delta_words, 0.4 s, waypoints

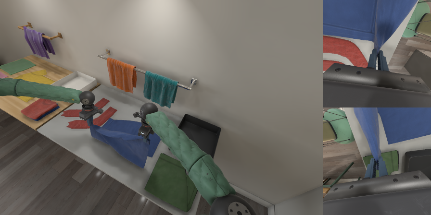R -24 738 482, -5 99 -10, 41 12 91, 10. L -417 851 658, -9 98 -18, -42 -20 -89, 6. Base. Camera 1011, 6 70 71, 100 -9 0

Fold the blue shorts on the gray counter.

R right 23 down 10 away 56 tipnear 2 tipleft 1 close 4 L right 13 down 5 away 30 tipnear 4 tipleft 2 B500500500
